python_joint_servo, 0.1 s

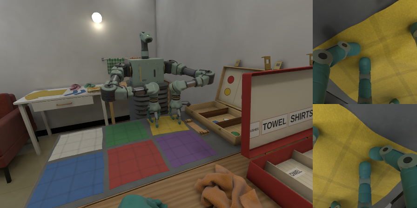R joints 76 24 -93 122 -140 108 71, 367 -57 18, -1 0 -100, -99 12 1, 53, tips 0 -73 147, 13 8 146, -13 8 146. L joints 80 31 -98 121 -135 101 53, 387 104 17, 0 0 -100, 99 -12 -1, 53, tips 0 73 147, 13 -8 147, -13 -7 147. Torso joints 290. Base. Camera 1243 -359 484, -88 32 -34, 35 93 -3
right.servo_j([1.326, 0.414, -1.631, 2.121, -2.446, 1.886, 1.237])
right.gripper.move(0.053)
right.move_thumb(0.000, -0.073, 0.147)
right.move_index(0.013, 0.008, 0.146)
right.move_middle(-0.013, 0.008, 0.146)
left.servo_j([1.398, 0.540, -1.708, 2.116, -2.359, 1.759, 0.933])
left.gripper.move(0.053)
left.move_thumb(0.000, 0.073, 0.147)
left.move_index(0.013, -0.008, 0.147)
left.move_middle(-0.013, -0.007, 0.147)
torso.move(0.290)
base.move(0.000, 0.000, 0.000)

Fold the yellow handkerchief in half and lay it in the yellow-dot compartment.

right.servo_j([1.319, 0.416, -1.636, 2.117, -2.452, 1.880, 1.235])
left.servo_j([1.391, 0.537, -1.712, 2.110, -2.364, 1.754, 0.932])
left.move_thumb(0.000, 0.072, 0.147)
